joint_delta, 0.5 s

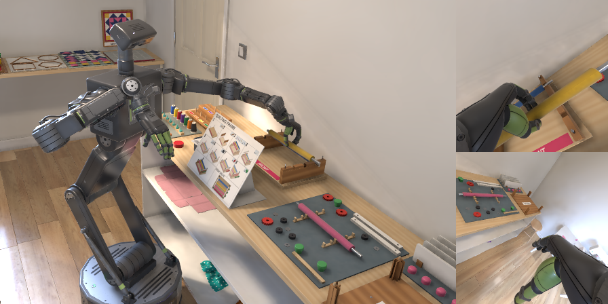R joints 96 69 -62 129 -101 98 -120, 403 -270 1170, 0 0 -100, 100 -8 0, 96, tips 15 -12 123, 21 106 124, 4 106 125, -13 107 122, -28 104 102. L joints 76 47 -72 71 42 -89 81, 613 425 993, 0 0 -100, -50 -87 0, 23, tips 15 -27 125, 23 -65 125, 6 -65 125, -10 -43 56, -22 -42 51. Torso joints 461. Base. Camera 1289 -1366 1857, -44 78 -44, 86 51 6

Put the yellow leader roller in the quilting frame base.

R500500500500500500500500t500500500 L418636520568514588479485t502484496i499509497m499506498r500500500l501501500 B500500500
